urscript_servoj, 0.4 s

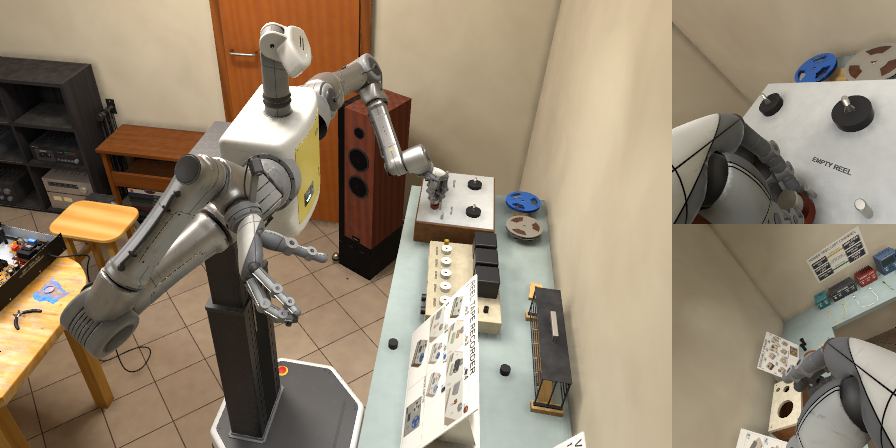R joints -45 66 108 144 -106 104 -49, 258 -531 670, 91 -9 -39, -16 -97 -16, 104, tips 9 -10 133, 25 112 135, 7 113 135, -11 113 131. L joints 19 83 -71 122 14 -72 131, 432 509 142, 0 0 -100, -55 -83 0, 13, tips 16 -35 134, 26 -64 135, 7 -64 134, -11 -47 61. Torso joints 913. Base. Camera 451 -1179 1305, -17 77 -61, 98 21 -1
servoj([-0.7859, 1.1507, 1.8869, 2.5130, -1.8508, 1.8205, -0.8564]) # right
rq_move(0) # right
set_thumb([0.009, -0.010, 0.133]) # right
set_index([0.025, 0.112, 0.135]) # right
set_middle([0.007, 0.113, 0.135]) # right
set_ring([-0.011, 0.113, 0.131]) # right
servoj([0.3263, 1.4485, -1.2361, 2.1266, 0.2511, -1.2562, 2.2809]) # left
rq_move(224) # left
set_thumb([0.016, -0.035, 0.134]) # left
set_index([0.026, -0.064, 0.135]) # left
set_middle([0.007, -0.064, 0.134]) # left
set_ring([-0.011, -0.047, 0.061]) # left
set_torso([0.913])
set_base([0.000, 0.000, 0.0000])

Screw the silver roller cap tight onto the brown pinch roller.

servoj([-0.7861, 1.1515, 1.8867, 2.5131, -1.8510, 1.8208, -0.8555]) # right
servoj([0.3207, 1.4483, -1.2368, 2.1160, 0.2410, -1.2290, 2.2730]) # left
rq_move(255) # left
set_thumb([0.011, -0.051, 0.129]) # left
set_index([0.024, -0.054, 0.131]) # left
set_middle([0.007, -0.059, 0.132]) # left
set_ring([-0.011, -0.046, 0.061]) # left
set_base([0.000, 0.000, 0.0001])
